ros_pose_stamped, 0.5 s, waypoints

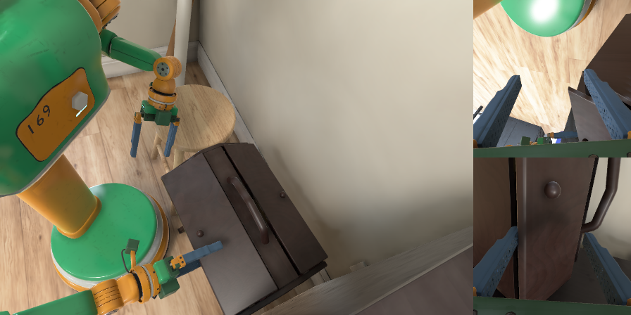R 394 -26 557, 60 71 -37, 24 28 93, 80. L 144 156 570, 0 -54 -84, 69 61 -39, 80. Camera 428 -179 1245, -9 52 -85, 93 36 12
right_pose: {position: {x: 0.3938, y: -0.0264, z: 0.5574}, orientation: {x: 0.284, y: 0.778, z: 0.527, w: 0.192}}
right_gripper: {position: 0.0800}
left_pose: {position: {x: 0.1435, y: 0.1557, z: 0.5699}, orientation: {x: 0.358, y: 0.891, z: -0.261, w: 0.102}}
left_gripper: {position: 0.0800}

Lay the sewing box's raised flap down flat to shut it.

right_pose: {position: {x: 0.3937, y: -0.0276, z: 0.5483}, orientation: {x: 0.284, y: 0.780, z: 0.524, w: 0.190}}
left_pose: {position: {x: 0.1433, y: 0.1559, z: 0.5699}, orientation: {x: 0.358, y: 0.891, z: -0.261, w: 0.102}}
left_gripper: {position: 0.0795}
